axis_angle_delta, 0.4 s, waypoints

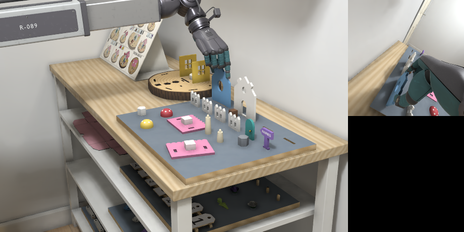R 760 -194 117, 17 -1 -98, -2 -100 0, 39, tips 15 4 122, 15 84 123, 7 32 76, -8 29 70, -16 30 60. Base. Camera 16 -1348 505, 42 83 -36, 89 -46 -3

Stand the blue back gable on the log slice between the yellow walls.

position: 0.0 0.7 2.1; rotation: 0.94 0.32 0.08 0.2; gripper: 2.4; thumb: 0.2 3.1 -0.4; index: 0.3 -3.2 -0.4; middle: 0.0 0.0 -0.4; ring: 0.0 -0.1 -0.4; little: 0.0 0.1 -0.2
